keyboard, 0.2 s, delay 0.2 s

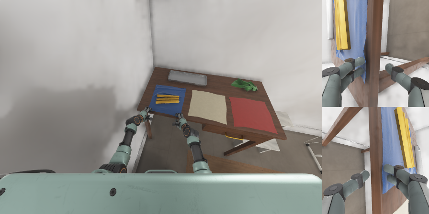R 130 767 424, -24 58 78, 14 -77 62, 30, tips 0 -20 145, 12 24 146, -12 30 147. L -97 768 477, 34 63 70, -15 77 -62, 40, tips 0 28 146, 12 -28 147, -12 -31 147. Base. Head 0 55. Camera 1558, 0 82 57, 100 0 0

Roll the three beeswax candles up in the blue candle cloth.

R> x11 middle 0 -3 0 L> x4 thumb 0 3 1 index 0 -1 0 middle 0 2 0
